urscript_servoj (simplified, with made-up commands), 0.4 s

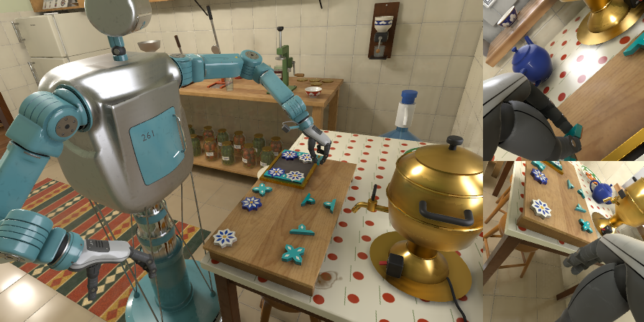R joints -16 43 34 126 82 -91 -45, 307 -369 196, 0 0 -100, 57 82 0, 96, tips 15 -12 123, 21 106 124, 4 106 125. L joints 88 64 -109 94 52 -35 53, 542 369 138, 0 -1 -100, -100 2 0, 0, tips 15 -38 124, 16 -58 125, 7 -44 64. Torso joints 340. Base. Camera 750 -607 694, -42 77 -48, 89 45 -8
right: servoj([-0.2722, 0.7422, 0.5943, 2.1912, 1.4297, -1.5844, -0.7803])
right: rq_move(0)
right: set_thumb([0.015, -0.012, 0.123])
right: set_index([0.021, 0.106, 0.124])
right: set_middle([0.004, 0.106, 0.125])
left: servoj([1.5286, 1.1093, -1.9033, 1.6408, 0.9064, -0.6104, 0.9303])
left: rq_move(255)
left: set_thumb([0.015, -0.038, 0.124])
left: set_index([0.016, -0.058, 0.125])
left: set_middle([0.007, -0.044, 0.064])
set_torso([0.340])
set_base([0.000, 0.000, 0.0000])

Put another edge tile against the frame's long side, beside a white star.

right: servoj([-0.2720, 0.7428, 0.5937, 2.1920, 1.4287, -1.5845, -0.7793])
left: servoj([1.4834, 1.2235, -1.9165, 1.6838, 0.8900, -0.5343, 0.8940])
left: set_thumb([0.016, -0.045, 0.122])
left: set_index([0.017, -0.052, 0.123])
left: set_middle([0.007, -0.045, 0.063])
set_base([0.000, 0.000, -0.0001])
